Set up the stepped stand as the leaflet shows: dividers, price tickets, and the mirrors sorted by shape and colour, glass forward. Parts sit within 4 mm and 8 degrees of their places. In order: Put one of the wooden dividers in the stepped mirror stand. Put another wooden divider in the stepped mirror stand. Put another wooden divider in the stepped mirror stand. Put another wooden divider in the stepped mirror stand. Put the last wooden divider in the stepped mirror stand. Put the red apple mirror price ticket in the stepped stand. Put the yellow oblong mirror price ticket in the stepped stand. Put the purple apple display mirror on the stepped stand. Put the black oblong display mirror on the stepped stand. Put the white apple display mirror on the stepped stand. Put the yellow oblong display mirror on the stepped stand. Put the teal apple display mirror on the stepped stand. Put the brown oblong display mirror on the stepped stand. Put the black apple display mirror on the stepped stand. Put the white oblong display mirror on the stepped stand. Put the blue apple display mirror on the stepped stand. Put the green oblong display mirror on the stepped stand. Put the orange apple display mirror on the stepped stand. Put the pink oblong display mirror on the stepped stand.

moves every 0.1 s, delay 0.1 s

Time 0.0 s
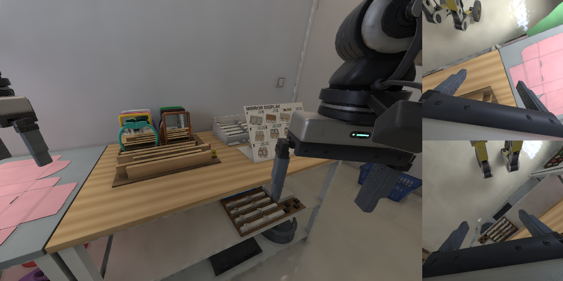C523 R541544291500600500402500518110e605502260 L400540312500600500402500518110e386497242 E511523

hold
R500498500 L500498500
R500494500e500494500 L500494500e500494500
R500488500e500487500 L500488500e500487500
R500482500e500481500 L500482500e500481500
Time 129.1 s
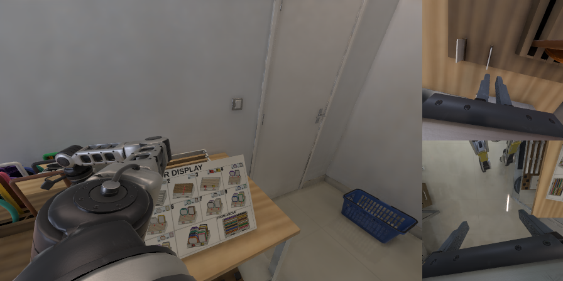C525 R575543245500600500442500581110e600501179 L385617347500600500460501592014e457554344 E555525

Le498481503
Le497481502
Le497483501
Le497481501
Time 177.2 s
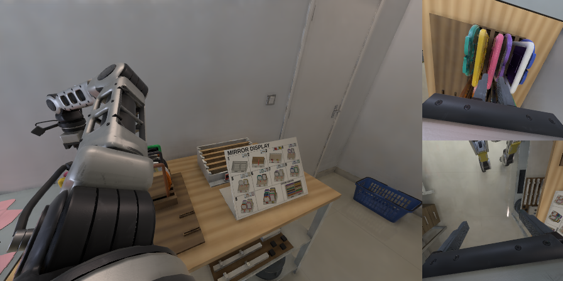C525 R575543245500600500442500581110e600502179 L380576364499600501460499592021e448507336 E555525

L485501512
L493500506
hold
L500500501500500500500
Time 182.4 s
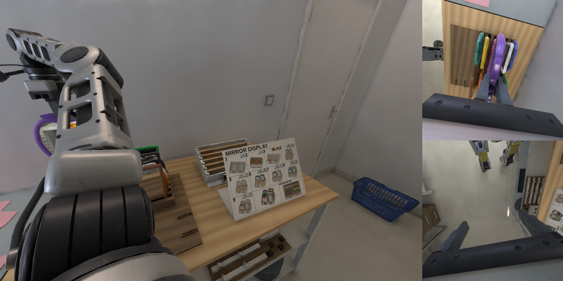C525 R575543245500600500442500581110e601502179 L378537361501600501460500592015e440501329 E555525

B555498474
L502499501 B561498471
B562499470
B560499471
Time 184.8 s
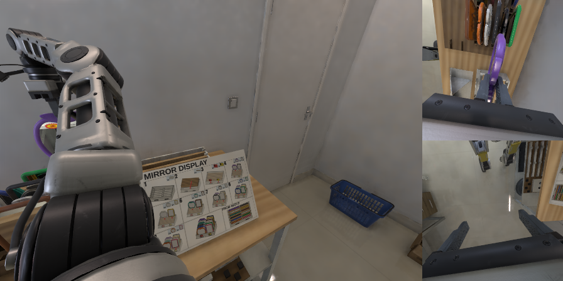C525 R575543245500600500442500581110e600502179 L378537361500600500460500592015e439500328 E555525

B508500507
B509500508
B509500508
B509500508
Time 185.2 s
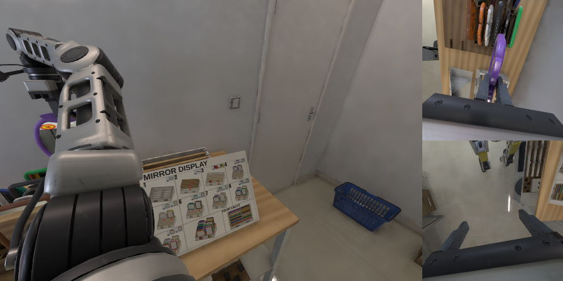C525 R575543245500600500442500581110e600502179 L378537361500600500460500592015e439500328 E555525

B510500509
B511500510
B511500510
B511500509
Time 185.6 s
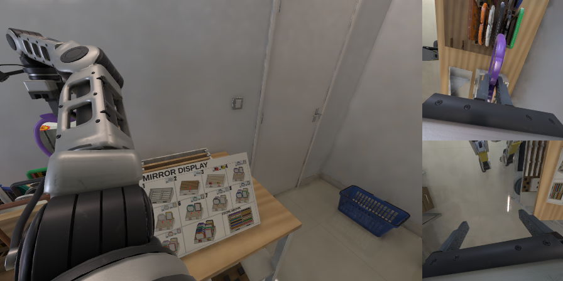C525 R575543245500600500442500581110e600502179 L378537361500600500460500592015e439500328 E555525

B511500509
B511500510
B510500510
B510500510
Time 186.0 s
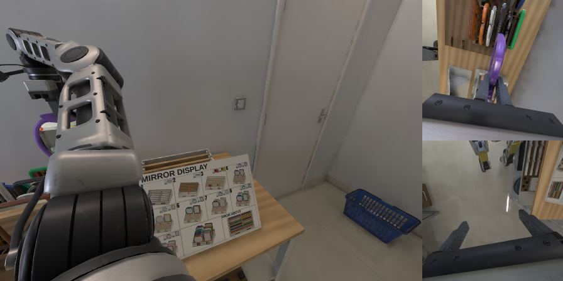C525 R575543245500600500442500581110e600502179 L378537361500600500460500592015e439500328 E555525

B510500509
B511500509
B510500509
B509500508
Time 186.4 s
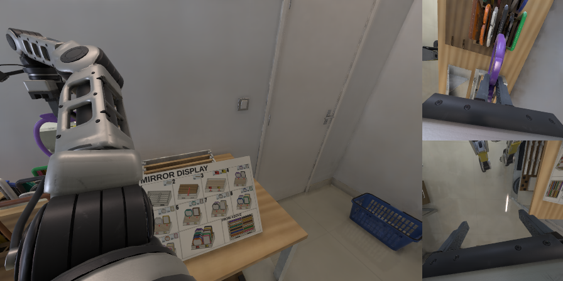C525 R575543245500600500442500581110e600502179 L378537361500600500460500592015e439500328 E555525

B509500508
B508500507
B507500507
B507500506
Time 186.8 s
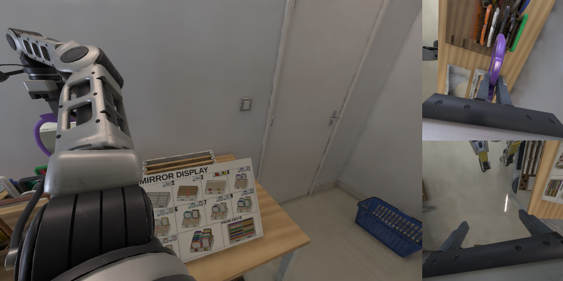C525 R575543245500600500442500581110e600502179 L378537361500600500460500592015e439500328 E555525

B506500505
B505500504
B504501504
B504500503
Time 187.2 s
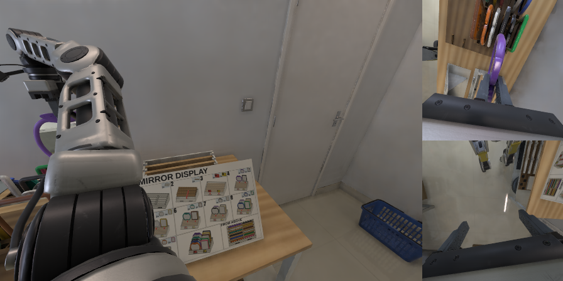C525 R575543245500600500442500581110e600501179 L378537361500600500460500592015e439500328 E555525

B503500502
hold
hold
hold
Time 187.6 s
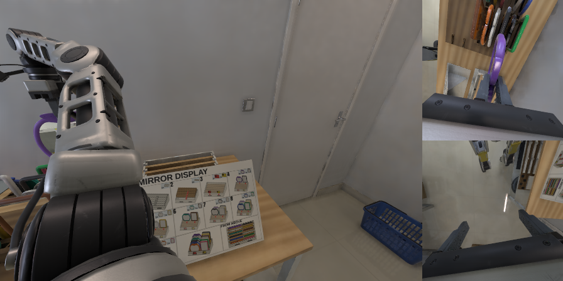C525 R575543245500600500442500581110e600501179 L378537361500600500460500592015e439500328 E555525

hold
hold
hold
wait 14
L508504506
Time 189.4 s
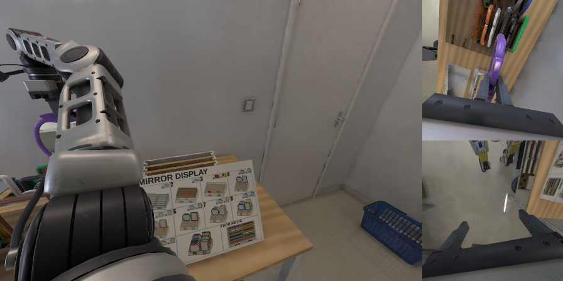C525 R575543245500600500442500581110e600502179 L378537361500600500460500592015e439500328 E555525

L516508514
L526512523500501500500
L532515529500502500500
L536518532500502500500
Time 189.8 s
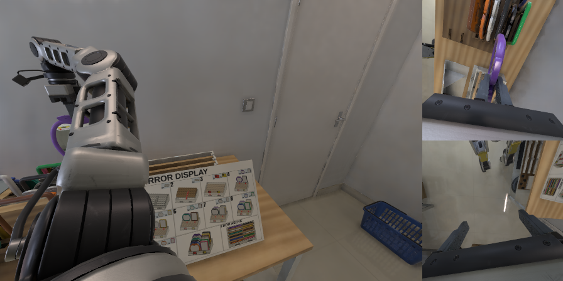C525 R575543245500600500442500581110e600501179 L386541368500600500461500592015e445502332 E555525

L537519533500502500500
L537519533500502500500
L538519533500502499500
L538518534500502499500
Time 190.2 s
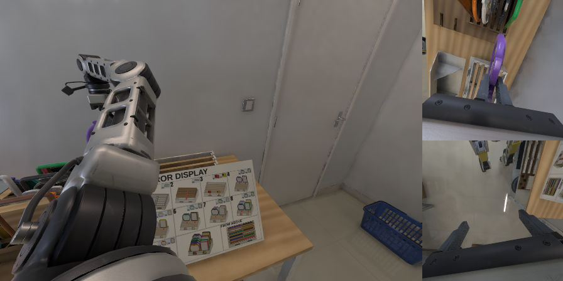C525 R575543245500600500442500581110e600501179 L401549382499600500464500593015e456506338 E555525

L537518534500502500500
L537518533501502500500
L537519533501502500500
L537518533500502499500
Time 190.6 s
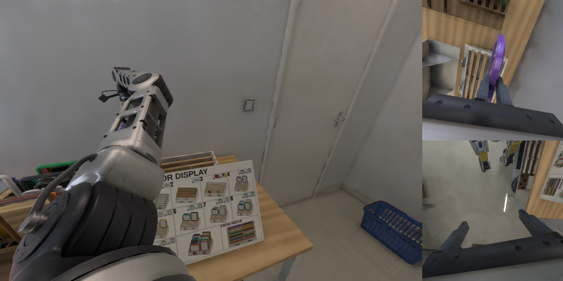C525 R575543245500600500442500581110e600501179 L417558397500600500467500594015e462512341 E555525

L535518532500502499500
L531516527501502500500
L526513521502501500500
L520508514503501500500
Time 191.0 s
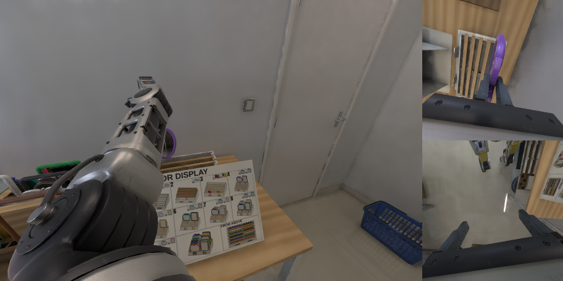C525 R575543245500600500442500581110e600501179 L432565410499600500470500595015e460520344 E555525

L513505509
L507502504
hold
hold
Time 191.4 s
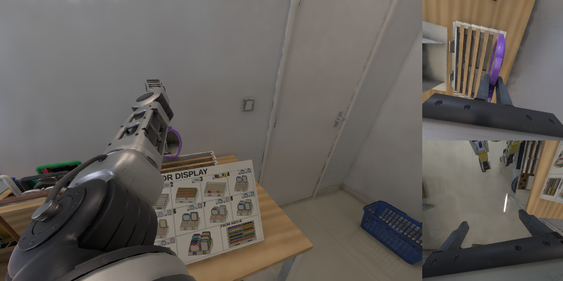C525 R575543245500600500442500581110e600502179 L436568413499600502470498595015e460523345 E555525

hold
hold
L500500500
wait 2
L499504501501500501500
L499509503
L500510503
